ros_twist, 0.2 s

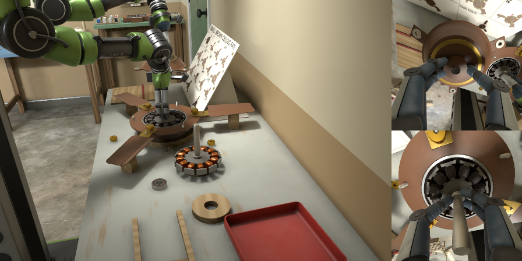R 432 29 84, 0 -2 -100, -24 -97 2, 14, tips 0 -15 144, 12 15 146, -12 17 146. L 471 251 217, -1 4 -100, 20 -98 -4, 33, tips 0 26 145, 12 -24 147, -12 -25 146. Base. Camera 312 -995 526, 19 87 -45, 97 -23 -4

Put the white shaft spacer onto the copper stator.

right_twist: {linear: {x: -0.001, y: 0.000, z: 0.147}, angular: {x: 0.00, y: 0.00, z: 0.00}}
right_gripper: {position: 0.000}
right_thumb: {thumb_x: 0.000, thumb_y: 0.000, thumb_z: 0.000}
right_index: {index_x: 0.000, index_y: 0.000, index_z: 0.000}
right_middle: {middle_x: 0.000, middle_y: 0.000, middle_z: 0.000}
left_twist: {linear: {x: 0.000, y: 0.000, z: 0.000}, angular: {x: 0.00, y: 0.00, z: 0.00}}
left_gripper: {position: 0.018}
left_thumb: {thumb_x: 0.000, thumb_y: 0.000, thumb_z: 0.000}
left_index: {index_x: 0.000, index_y: 0.000, index_z: 0.000}
left_middle: {middle_x: 0.000, middle_y: 0.000, middle_z: 0.000}
cmd_vel: {linear: {x: 0.000, y: 0.000}, angular: {z: 0.00}}
